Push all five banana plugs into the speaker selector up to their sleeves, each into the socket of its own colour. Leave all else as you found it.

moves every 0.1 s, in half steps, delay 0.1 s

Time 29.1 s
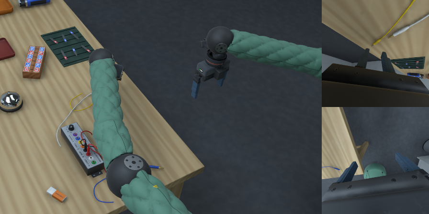C545 R571763544500600500579500562110e696725534 L487790581514580558403500523035e510736425

hold
hold
hold
hold
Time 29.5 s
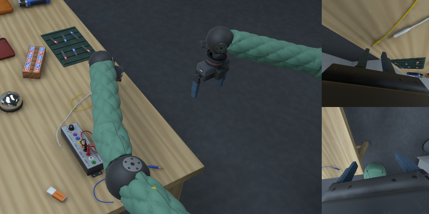C545 R571763544500600500579500562110e696725534 L486790582514579560403500522035e509737424

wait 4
L504494495
hold
hold
hold
L504510495496512502491
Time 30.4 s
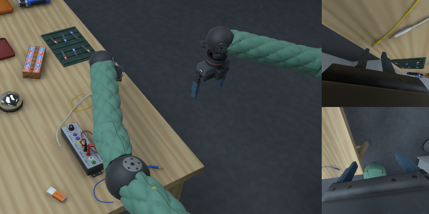C545 R571763544500600500579500562110e696725534 L487790582514579560403500523035e509737424

L507522495490520503500
L507532495493516502500
L505524494
L500518490
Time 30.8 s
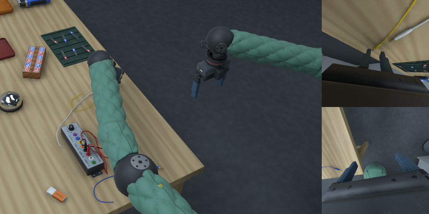C545 R571763545500600500579500562110e696725534 L487795582518582555405500532026e515741429

L502506491
L502498494
hold
hold
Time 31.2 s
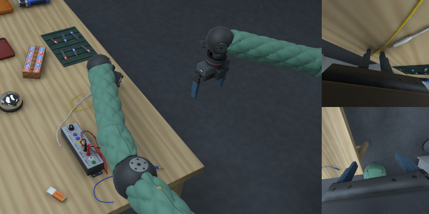C545 R571763544500600500579500562110e696725534 L487798581519582555405500532026e514743429

L502494494500500500474
hold
hold
hold
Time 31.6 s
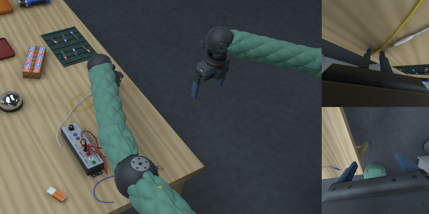C545 R571763544500600500579500562110e696725534 L487798582519582555405500532016e515743430

hold
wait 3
L500482490497500500500
L501466486493500502500
L499454476485502506500
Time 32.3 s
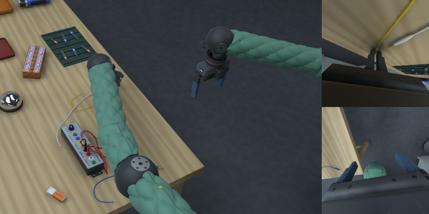C545 R571763544500600500579500562110e696725534 L487797582519582554405500532007e515742430

L496452463477504510500
L494454452471506511500
L495458442466508511500
L494464434464508513500
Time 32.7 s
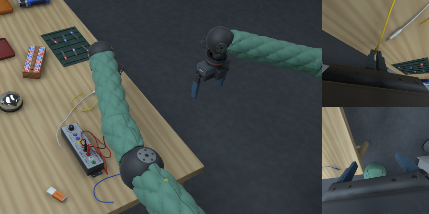C545 R571763544500600500579500562110e696725534 L486789576515590541406500535007e518735432

L491466427463506514500
L485470419465506516500
L487474416465508516500e520484510
L483478408465508516500e506482499
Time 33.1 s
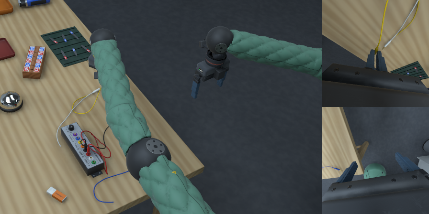C545 R571763544500600500579500562110e696725534 L483782564507598517408500540007e521728433

L482478407465506516500e504486498
L482484407465506516500e502492497
L481484411466506517500
L481488408466506517500
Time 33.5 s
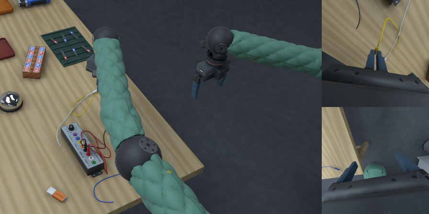C545 R571763544500600500579500562110e696725534 L479779546496600492410500544007e514718426

L480492406466506517500
L479494407465508518500
L482498412465508518500e500496500
L482500417465506518500e504498501
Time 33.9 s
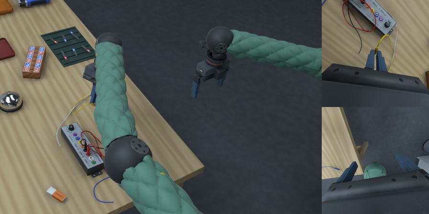C545 R571763544500600500579500562110e696725534 L475777528482594470413499549007e507712418

L483502421466506517500e505502504
L485504425468506518500e505504507
L486504430467506520500
L485506438467506520500
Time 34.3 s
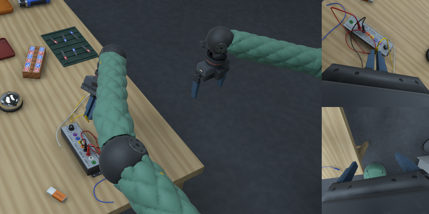C545 R571763544500600500579500562110e696725534 L471778512469581450415500553007e505706414

L488508447468506521500
L491510457474506517500
L495510468478506515500
L496508476484504510500
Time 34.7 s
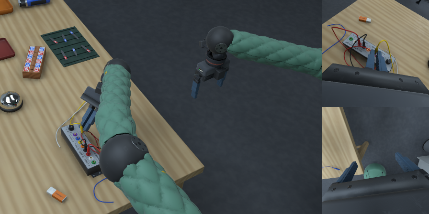C545 R571763544500600500579500562110e696725534 L469780501456563436418500557007e506705414

L498508486491502505500
L499506492
L501502496499500502500
hold
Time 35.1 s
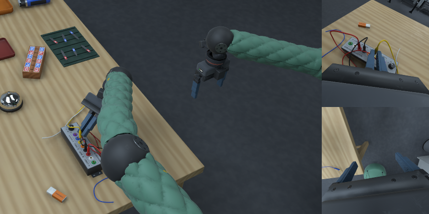C545 R571763544500600500579500562110e696725534 L468782498452556432419500558007e506706415

hold
hold
hold
hold
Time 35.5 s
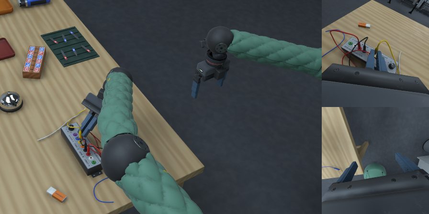C545 R571763544500600500579500562110e696725534 L468782498451555432419500558007e506706415

hold
hold
L498498496
hold
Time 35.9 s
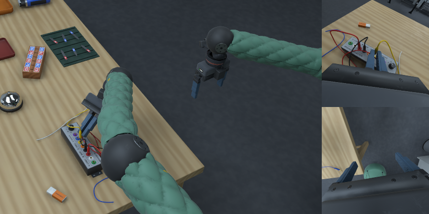C545 R571763544500600500579500562110e696725534 L468782498451555432419500558007e506706415

hold
hold
hold
hold
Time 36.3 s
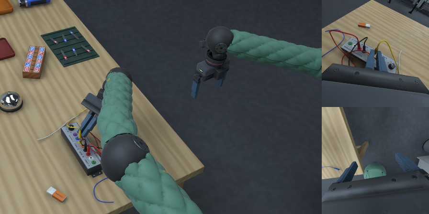C545 R571763544500600500579500562110e696725534 L468782498452555432419500558007e506707415

hold
hold
hold
hold
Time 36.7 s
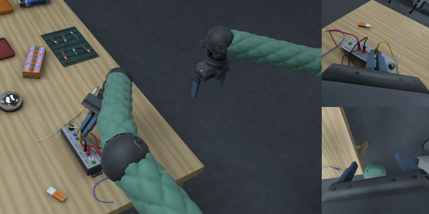C545 R571763544500600500579500562110e696725534 L468782498451555432419500558007e506707415

hold
hold
hold
hold
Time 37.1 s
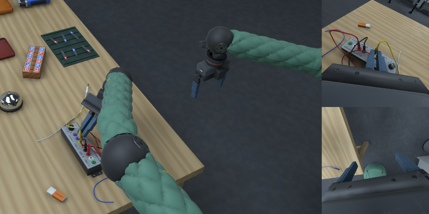C545 R571763544500600500579500562110e696725534 L468782498451555432419500558007e506707415

hold
hold
hold
hold
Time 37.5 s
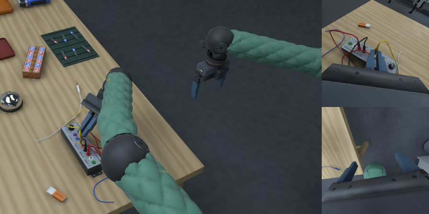C545 R571763544500600500579500562110e696725534 L468782498451555432419500558007e506707415

hold
hold
hold
hold
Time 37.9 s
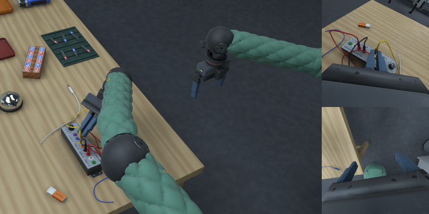C545 R571763544500600500579500562110e696725534 L468782498451555432419500558007e506707415

hold
hold
hold
hold
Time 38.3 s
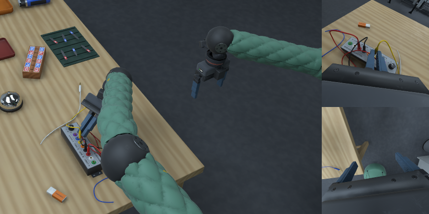C545 R571763544500600500579500562110e696725534 L468782498451555432419500558007e506707415

hold
hold
hold
hold
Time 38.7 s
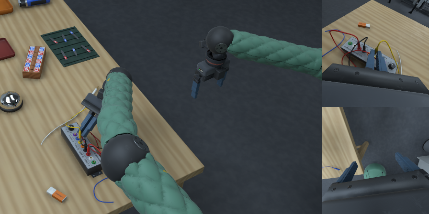C545 R571763544500600500579500562110e696725534 L468782498451555432419500558007e506707415

hold
hold
hold
hold
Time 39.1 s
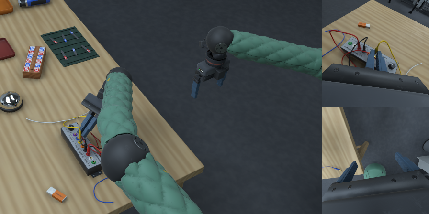C545 R571763544500600500579500562110e696725534 L468782498451555432419500558007e506707415

hold
hold
hold
hold
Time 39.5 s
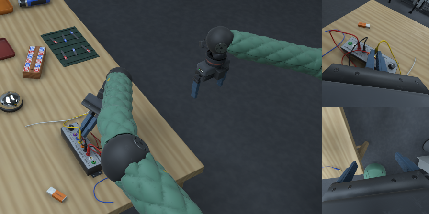C545 R571763544500600500579500562110e696725534 L468782498451555432419500558007e506707415

hold
hold
hold
hold
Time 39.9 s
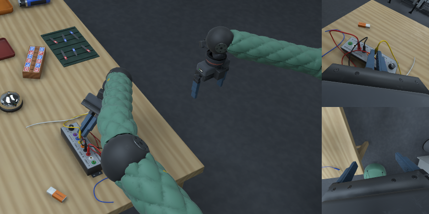C545 R571763544500600500579500562110e696725534 L468782498451555432419500558007e506707415

hold
hold
hold
hold
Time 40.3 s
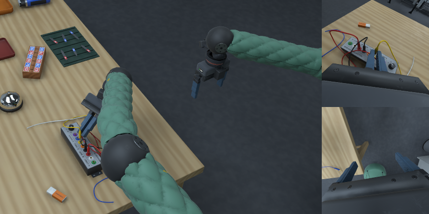C545 R571763544500600500579500562110e696725534 L468782498451555432419500558007e506707415

hold
hold
hold
hold
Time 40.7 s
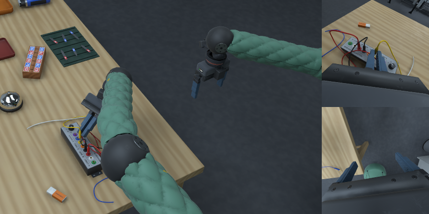C545 R571763544500600500579500562110e696725534 L468782498451555432419500558007e506707415

hold
hold
hold
hold
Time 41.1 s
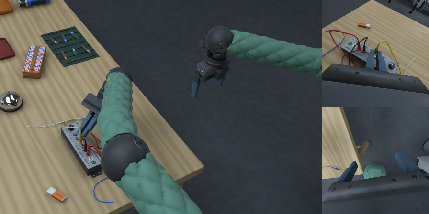C545 R571763544500600500579500562110e696725534 L468782498451555432419500558007e506707415

hold
hold
hold
hold
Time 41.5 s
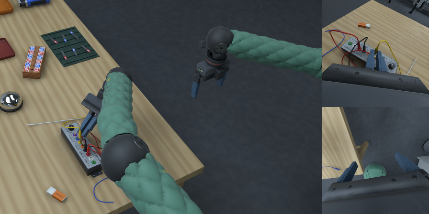C545 R571763544500600500579500562110e696725534 L468782498451555432419500558007e506707415

hold
hold
hold
hold
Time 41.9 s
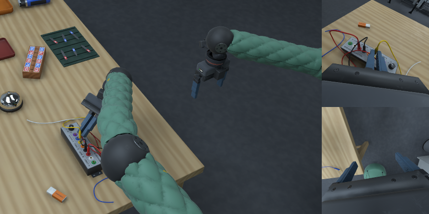C545 R571763544500600500579500562110e696725534 L468782498451555432419500558007e506707415

hold
hold
hold
hold
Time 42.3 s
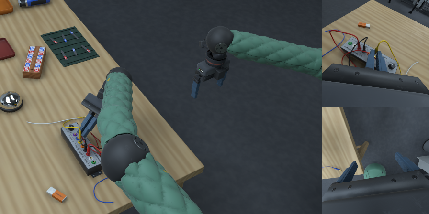C545 R571763544500600500579500562110e696725534 L468782498451555432419500558007e506707415

hold
hold
hold
L500498497499500502500
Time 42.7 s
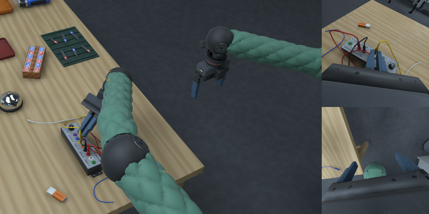C545 R571763544500600500579500562110e696725534 L468782498451555432419500558007e506707415

hold
L500504497499500502500
L500508497
L500512497e514526521
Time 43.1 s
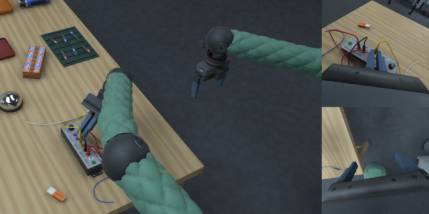C545 R571763544500600500579500562110e696725534 L468783498451554432419500558007e507707416

L500510497
L500506497
hold
hold
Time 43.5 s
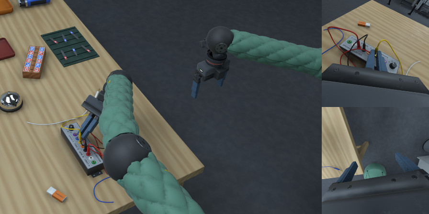C545 R571763544500600500579500562110e696725534 L468785498451553431419499558007e507708417

hold
L500506497504500498500
L500512497
L500514497
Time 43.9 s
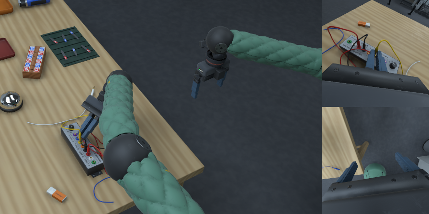C545 R571763544500600500579500562110e696725534 L468785498451554432419499558007e507708417

L500514497
L498516496504500498500
L498518496
L498518496
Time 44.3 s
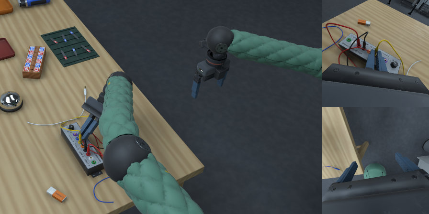C545 R571762544500600500579500562110e696725534 L468787498451554432419499558007e507709417

hold
hold
L498504496502502497513
L498500496
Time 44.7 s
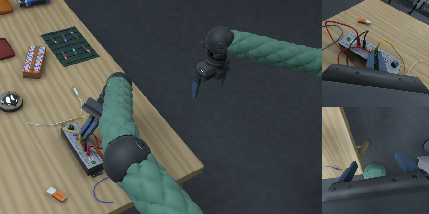C545 R571763544500600500579500562110e696726534 L468788498451554432418499558007e507710417

hold
L500496497
L506486505
L514476514
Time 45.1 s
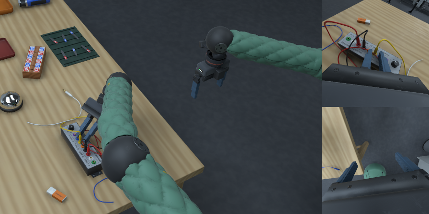C545 R571763545500600500579500562110e696726534 L468788498451555432419500558020e507709417

L521464524
L522460527
L520466523e534514537
L514476514e528516532
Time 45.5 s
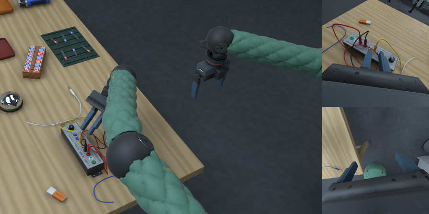C545 R571763544500600500579500562110e696725534 L472782503451556433419499558020e510708420

L506486505e520520526
hold
hold
hold
